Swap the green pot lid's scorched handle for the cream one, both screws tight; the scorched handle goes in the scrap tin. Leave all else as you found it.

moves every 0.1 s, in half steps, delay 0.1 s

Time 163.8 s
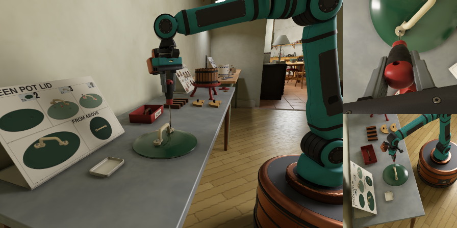C516 R498531435500600500412499452031

R501508498501624498500
R500508500500624498500
R502508500500626500500
R502508500500626500500
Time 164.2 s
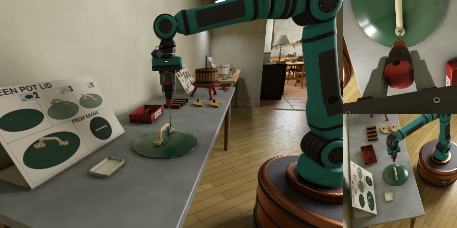C516 R498531435500600500405500530031

R502508499502624499500
R500508500500624497500
R501508501499616499500
R502508501498580499500
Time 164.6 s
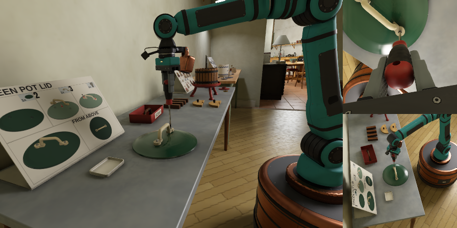C516 R497531435500600500464500593031

hold
R502506500500510498500
hold
hold
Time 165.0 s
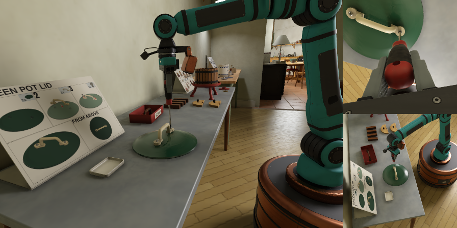C516 R497531435500600500480500598031

hold
R502496500
R502488498500494498500
R502486498500456500500
R504492499500412500500
R504498501500386500500
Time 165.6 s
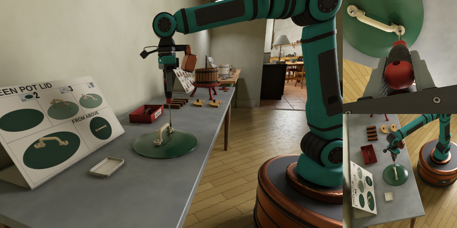C516 R497530435500600500471500596031

R502498501500380500500
R503498500502378501500
R503500500501378502500
R504500500500378500500
